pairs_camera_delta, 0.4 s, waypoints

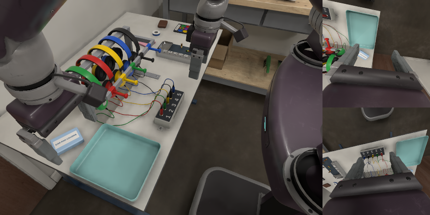R 112 -124 583, -3 65 76, -42 68 -60, 74. L -172 53 376, 1 65 76, -41 70 -59, 94. Base. Camera 673, -1 -65 -76

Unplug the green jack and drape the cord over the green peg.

R: position x=-66 y=+74 z=+64 rotation rx=+0.3 ry=-12.4 rz=+12.1 grip=-19 | L: position x=-1 y=+1 z=+0 rotation rx=+0.1 ry=+0.1 rz=+0.0 | base forward=+0 left=+0 turn_left=+0.0
